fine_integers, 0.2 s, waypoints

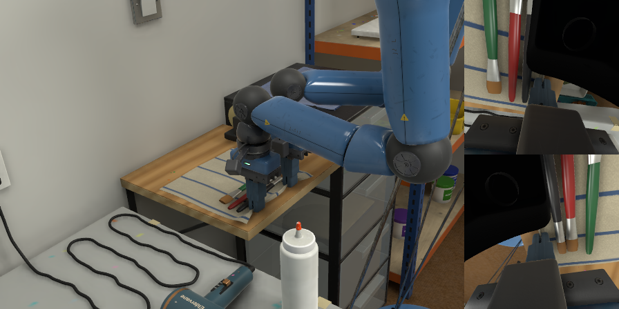R 332 87 13, 0 0 -100, 100 -5 0, 2. L 338 209 13, 1 0 -100, -100 5 -1, 2. Base. Camera -195 931 579, 57 -69 -44, -79 -60 -7
33156,8653,1301,22762,21577,3,174,33835,20941,1295,-21569,22681,-128,177,0,0,0

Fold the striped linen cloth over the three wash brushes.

33119,8565,979,22768,21580,-116,0,33760,20973,972,-21598,22718,-46,0,-14,-3,3
